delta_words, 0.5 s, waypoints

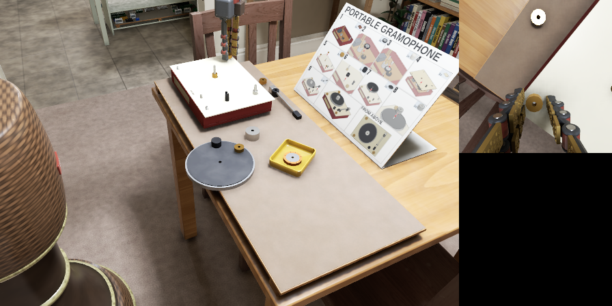R -4 546 1139, -1 100 0, -42 0 -91, 31. Base. Camera 658, 0 65 76, 100 0 0

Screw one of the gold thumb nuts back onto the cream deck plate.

R right 0 ccw 69 B500500500
